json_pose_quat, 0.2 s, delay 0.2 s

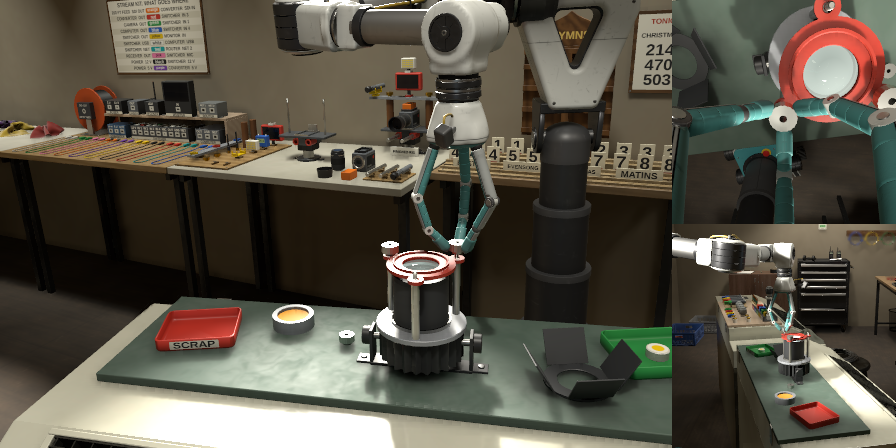R 528 -272 1044, 0 0 -100, -73 -69 0, 19, tips 0 -16 199, 14 7 199, -13 8 198. Base. Camera 1385 -335 1364, -94 -12 -32, -11 99 -5
{"arm": {"position": [0.528, -0.272, 1.044], "rotation": [0.000, 0.919, -0.395, -0.002], "gripper": 0.019, "thumb": [0.000, -0.016, 0.199], "index": [0.014, 0.007, 0.199], "middle": [-0.013, 0.008, 0.198]}, "base": [0.000, 0.000, 0.000]}

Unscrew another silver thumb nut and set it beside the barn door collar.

{"arm": {"position": [0.527, -0.271, 1.065], "rotation": [-0.001, 0.871, -0.492, -0.002], "gripper": 0.004, "thumb": [0.000, -0.007, 0.196], "index": [0.003, -0.002, 0.194], "middle": [-0.006, 0.001, 0.195]}}
